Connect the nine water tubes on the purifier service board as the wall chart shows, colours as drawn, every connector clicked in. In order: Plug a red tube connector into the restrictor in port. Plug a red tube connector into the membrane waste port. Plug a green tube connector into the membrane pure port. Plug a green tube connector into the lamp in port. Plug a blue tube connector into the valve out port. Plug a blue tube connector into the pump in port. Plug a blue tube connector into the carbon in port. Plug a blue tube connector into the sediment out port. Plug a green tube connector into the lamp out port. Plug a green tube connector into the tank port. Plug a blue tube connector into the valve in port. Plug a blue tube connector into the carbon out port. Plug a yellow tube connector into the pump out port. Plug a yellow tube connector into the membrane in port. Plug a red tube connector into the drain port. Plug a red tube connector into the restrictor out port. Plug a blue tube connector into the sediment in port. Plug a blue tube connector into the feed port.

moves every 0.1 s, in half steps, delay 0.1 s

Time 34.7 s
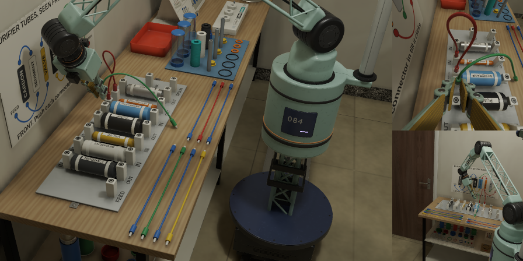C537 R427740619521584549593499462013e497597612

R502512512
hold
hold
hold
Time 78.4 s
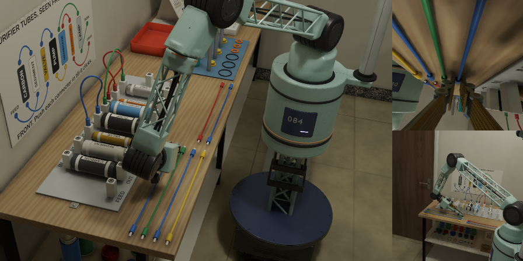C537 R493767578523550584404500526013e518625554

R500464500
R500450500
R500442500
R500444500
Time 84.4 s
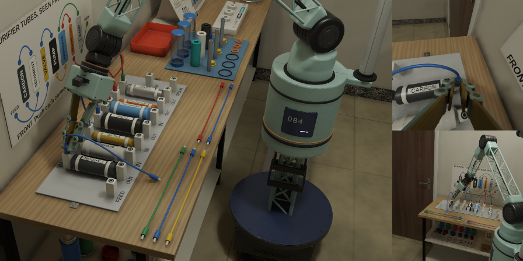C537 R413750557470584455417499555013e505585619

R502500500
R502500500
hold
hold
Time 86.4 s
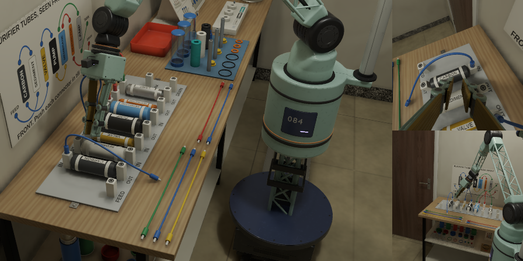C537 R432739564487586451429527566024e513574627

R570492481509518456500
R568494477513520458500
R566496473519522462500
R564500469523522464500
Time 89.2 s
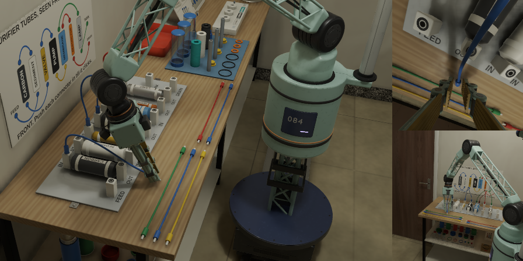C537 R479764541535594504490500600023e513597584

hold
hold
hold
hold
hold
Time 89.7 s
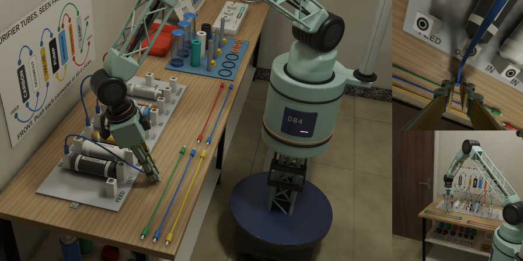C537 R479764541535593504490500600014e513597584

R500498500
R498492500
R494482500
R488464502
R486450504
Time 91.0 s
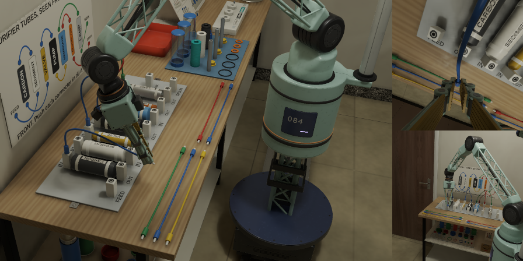C537 R474747542535594504490500600013e516589589

R498498502
R492490504506504506500
R480482508512508512500
R464470515522514522500
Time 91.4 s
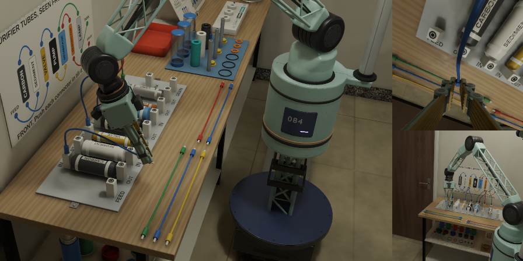C537 R473747542534594504491498600013e517589589

R446464523528518532500
R436464529531520540500
R431470533529522544500
R429480535525520546500
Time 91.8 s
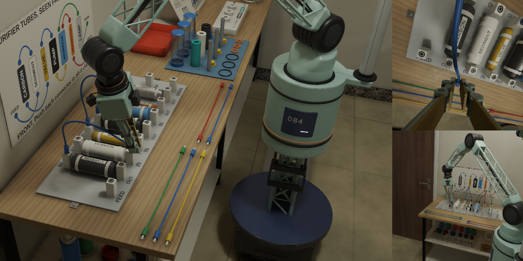C537 R462740547517597517507481598013e522584588

R427484537521518548500
R427488539513516548500
R427492539507514548500
R427498543503512546500
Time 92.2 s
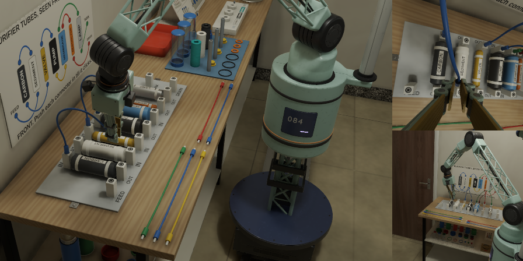C537 R446736555490595529529475592013e527581587

R427502541499510544500
R427506543493508540500
R429512543489506536500
R439520539488502528500
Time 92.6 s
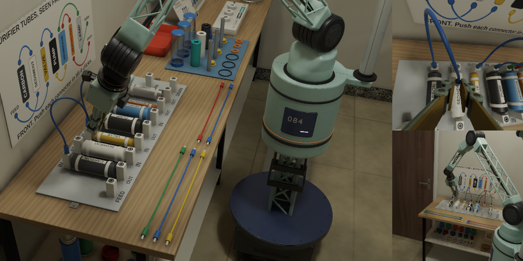C537 R430737564465589530544487589013e527579590

R450526529492500520500
R468522518
R484516508
R496506502500500502500
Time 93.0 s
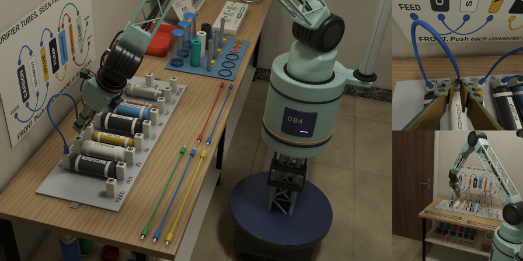C537 R419742571454585525546499589013e522580593

hold
R500502502
hold
hold
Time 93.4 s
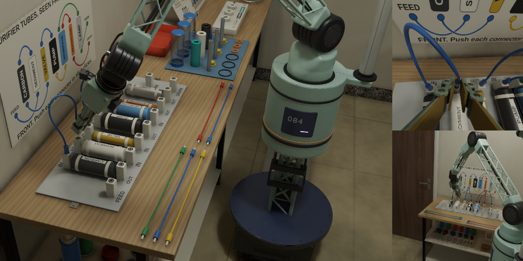C537 R419742571453585525546499589013e522581593

hold
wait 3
R500506498498500500500
R498510498498500502500
R498514500498500502500
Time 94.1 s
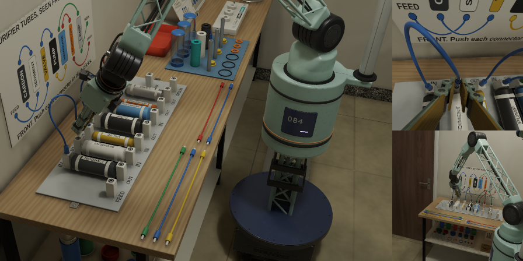C537 R419743571453585525546500589013e521581593

R500514500
R500516500
R500516500
R500516500
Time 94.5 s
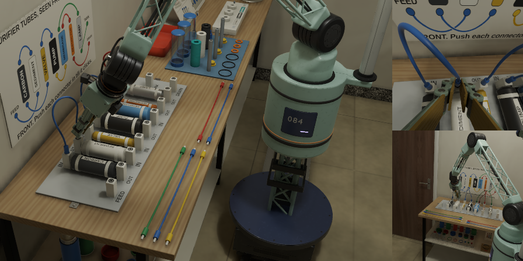C537 R418746571452584524546501589014e520583592

R500518500
R500520500
R498522500
R498520500
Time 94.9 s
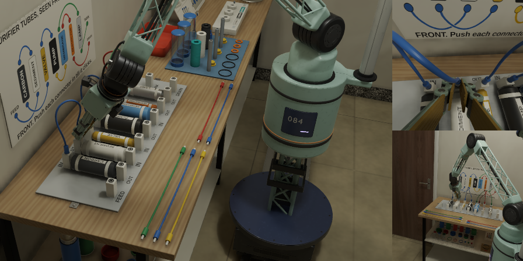C537 R419748571451584524546501589013e519584591

hold
R500504500
R500498500
R500496500
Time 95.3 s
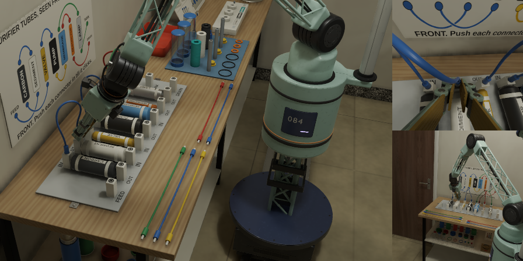C537 R418749571452584524546501589013e519585591

hold
hold
R500496498500500500514
R500496498500500500510
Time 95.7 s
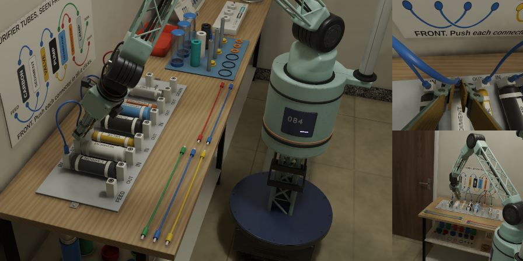C537 R418749571452584524546501589013e519585592

R500496498500500500500
hold
hold
hold
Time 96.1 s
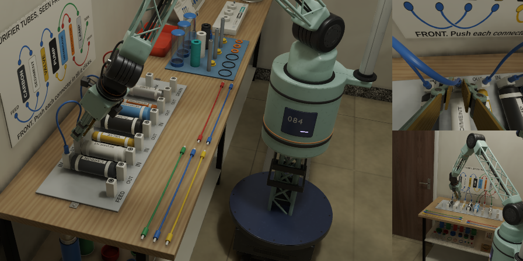C537 R418748571452585524546501589024e519584592

R504496500
R512490496
R526480490504498498500
R544470481512492494500
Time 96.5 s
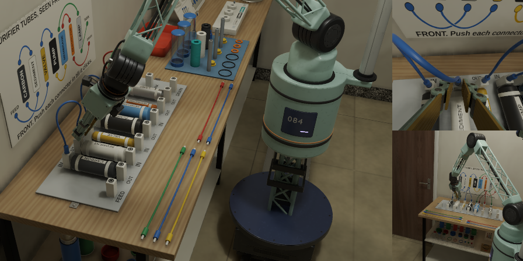C537 R420747570452585524546501589024e520583592

R564468481522484486500
R578474487536476477500
R586484493544470469500
R592490497547468463500
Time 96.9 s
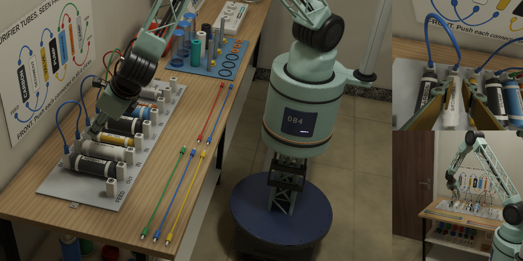C537 R432741567456584531534484593024e528579588

R592496503547468459500
R588500507543470455500
R584502509539472453500
R580504511537472449500
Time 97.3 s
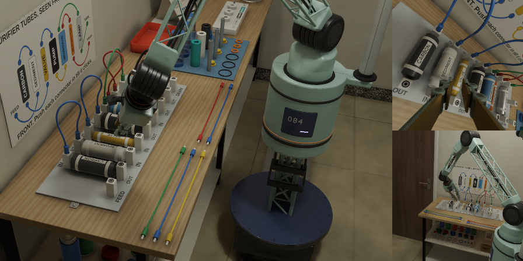C537 R454740568470581550496446584024e534581579

R580508509535472447500
R578510511533474445500
R578510511531474444500
R576514513529474440500
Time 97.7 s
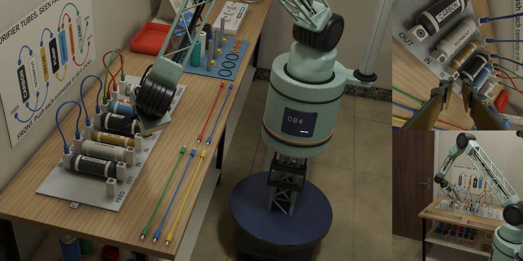C537 R472741570486575565456437564024e535586571

R574514513525476438500
R572518511523478436500
R568520511519480434500
R564526513517482434500
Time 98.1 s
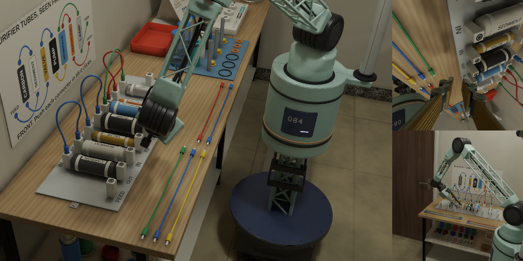C537 R487744572504565576420456541024e533595563

R558532513513486438500
R552540511509488444500
R538538509507492456500
R524530506504496472500
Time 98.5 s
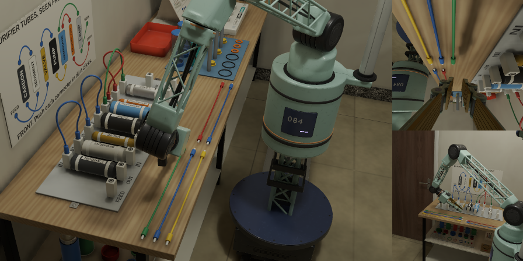C537 R499751575519553582404491528024e529607556

R512520504502498486500
hold
hold
R500500500
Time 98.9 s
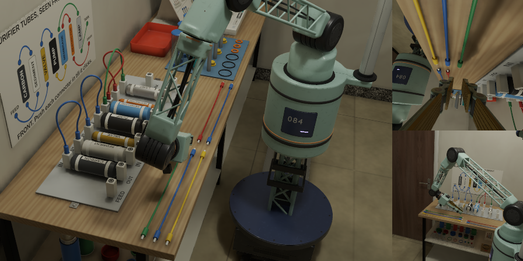C537 R502754575522550584403500526024e526614554

hold
R500508500
R500524500
R500540500
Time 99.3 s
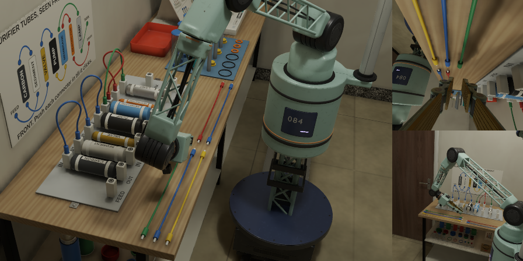C537 R502756575522550584403500526024e526614554

R500552502
R500548502
R500534500
R500516500
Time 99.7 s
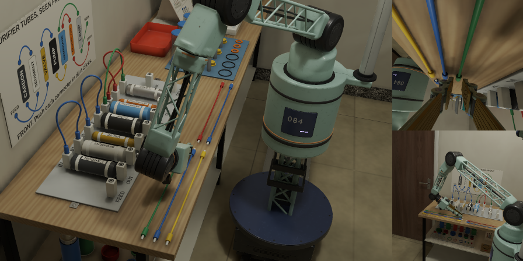C537 R502766576523549584403500526024e523622551

hold
hold
hold
hold
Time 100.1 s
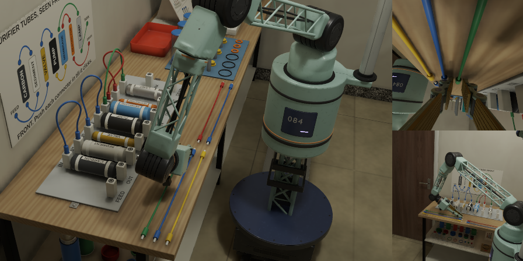C537 R502767576522550584403500526024e523623550

hold
R500500498500500500476
hold
hold
hold
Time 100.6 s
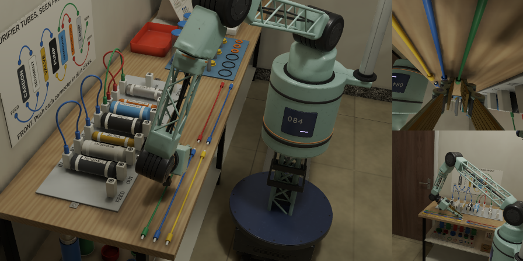C537 R502767575522550584403500526014e523623550

hold
hold
R500496500
R500486500
R500470500
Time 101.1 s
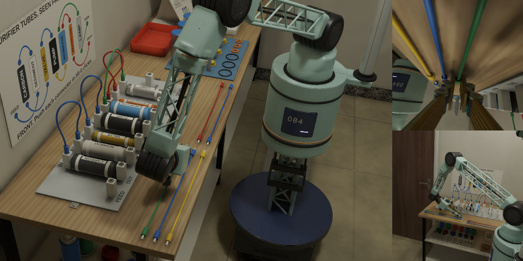C537 R502766576522550584403500526013e523623550

R500454500
R500444500
R502442500
R500450500
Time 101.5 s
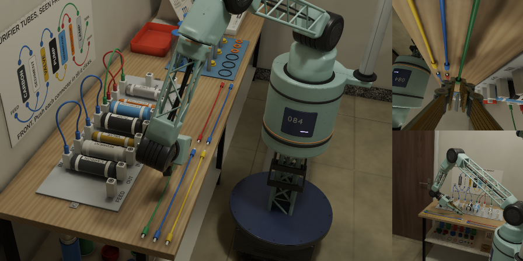C537 R502756575522551583403500526013e526615553

R500466500
R500482500
hold
hold
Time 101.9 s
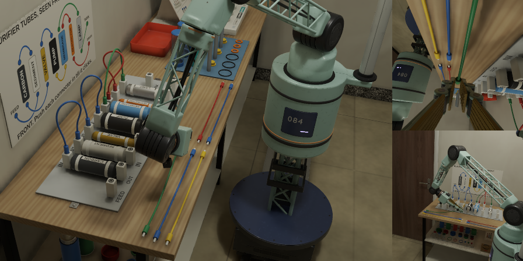C537 R502749575522551583403500526013e528610555

hold
R502494510496500500500
R506486522490500502500
R513476542480500504500
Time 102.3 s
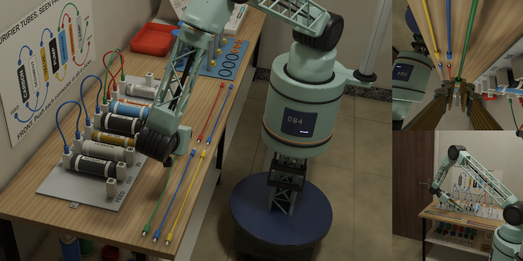C537 R502749577522551583403500526013e528609556

R517466556472500506500
R519460562468500506500
R521462562466500507500
R519462564468500506500
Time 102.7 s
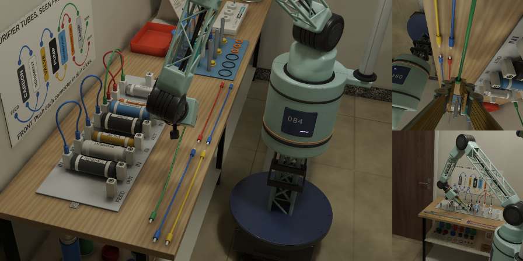C537 R506742589519567572403501525013e533588570

R519462568468500506500
R519464568468500506500
R517464570468498506500
R515464572470498506500
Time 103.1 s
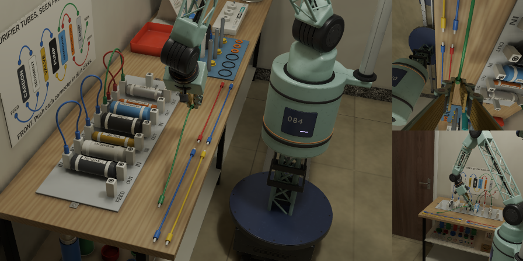C537 R510735604514583554403501523013e543565594

R515464576468500506500
R513466580468500506500
R511468578470498506500
R507474572472498506500
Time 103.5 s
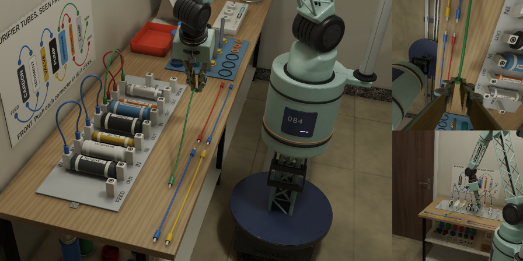C537 R513727621509595531402502522013e555547621

R503478568476500506500
R501482564478500504500
R499486558480498504500
R495490554482498506500
